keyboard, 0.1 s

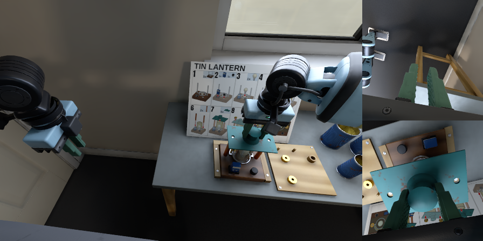R 222 410 291, 0 100 1, -99 0 11, 39. L -273 376 222, -1 100 1, 3 0 100, 17. Base. Head 6 50. Camera 582, 0 77 64, 100 0 0

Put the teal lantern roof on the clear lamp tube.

R> f4 x10
